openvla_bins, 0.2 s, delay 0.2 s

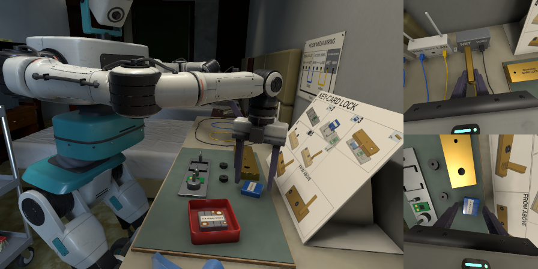R 138 126 627, -4 95 30, 92 16 -37, 74. L 176 -65 1033, 54 82 20, -9 29 -95, 21. Base. Camera 344, 4 -95 -30

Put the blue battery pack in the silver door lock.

128 129 129 128 128 128 148 128 128 128 128 128 128 23 128 128 128
